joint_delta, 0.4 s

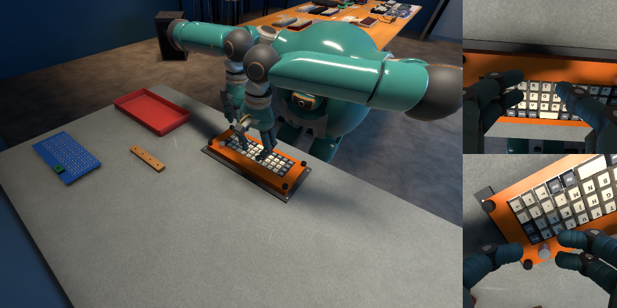R joints 124 58 -67 112 103 -98 15, 457 -86 91, 2 -2 -100, 38 93 -1, 29, tips 0 -24 130, 12 23 131, -12 21 130. L joints 135 47 -83 92 -71 90 -14, 508 23 93, -2 0 -100, 3 -100 0, 32, tips 0 25 146, 12 -24 147, -12 -24 147. Torso joints 316. Base. Camera 887 257 501, -56 -46 -69, -64 76 1

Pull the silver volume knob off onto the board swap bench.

R484533502504499503505501t500500500i500500500m500501500 L497502500506498497500470t500487496i500510497m500510497 B500500500
